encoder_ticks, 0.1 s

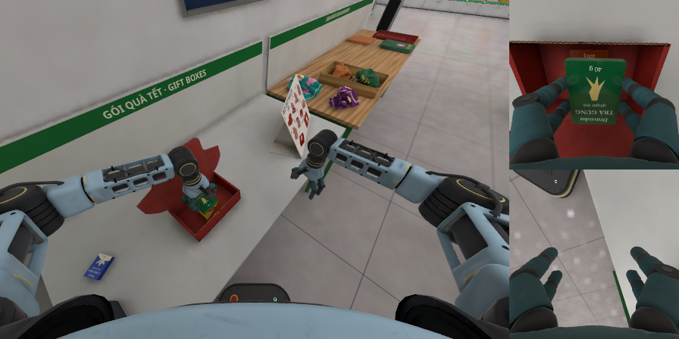R joints 62 42 -78 88 70 -83 14, 502 -203 135, -1 0 -100, 86 51 -1, 95, tips 19 -55 131, 19 56 131, -19 56 131, -19 -56 131. L joints 62 50 -85 104 68 -79 17, 441 201 125, 0 0 -100, -78 62 0, 64, tips 19 41 131, 19 -39 131, -19 -40 131, -19 41 131. Torso joints 817. Base. Head 0 52. Camera 130 0 710, 61 0 -79, 0 -100 0
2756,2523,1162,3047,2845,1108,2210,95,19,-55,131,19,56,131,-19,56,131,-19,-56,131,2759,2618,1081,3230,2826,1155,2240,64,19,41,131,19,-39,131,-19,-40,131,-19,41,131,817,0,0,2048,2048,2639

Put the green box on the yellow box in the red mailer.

2756,2522,1162,3047,2845,1108,2210,95,19,-55,131,19,57,131,-19,57,131,-19,-57,131,2756,2610,1080,3211,2825,1161,2230,50,19,33,130,19,-26,130,-19,-27,130,-19,27,130,817,0,0,2048,2047,2639
